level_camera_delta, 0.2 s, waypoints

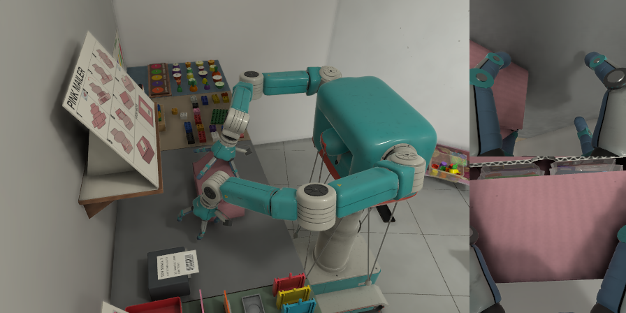R -66 810 894, -35 93 -8, -53 -27 -80, 126, tips 0 -101 103, 105 0 99, 0 102 103, -102 0 103. L -118 887 736, -33 92 19, 12 25 -96, 110, tips 0 61 123, 62 0 123, 0 -62 123, -61 0 123. Base. Camera 1721, 0 64 77, 100 0 0

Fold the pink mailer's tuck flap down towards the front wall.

R496504500498501512500t500500500i502500495m500500500r501500501 L500500501500501500501i500500500m500499500r500500500 B500500500
